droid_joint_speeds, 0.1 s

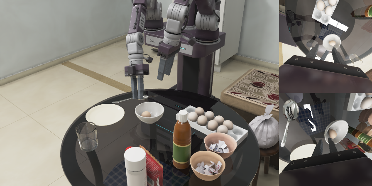R joints -31 58 72 20 20 10, 564 146 611, 37 35 -86, -12 94 33, 23. L joints 14 36 80 12 62 -100, 508 254 733, 10 -17 -98, 98 18 7, 54. Torso joints 389. Camera 1323 901 1239, -62 -61 -49, -68 73 -5

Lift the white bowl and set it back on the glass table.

[0.08, -0.78, 1.01, 0.39, -0.23, -0.47, 0.59, 0.00, 0.00, -0.01, 0.00, 0.00, 0.00, 0.51, 0.000]
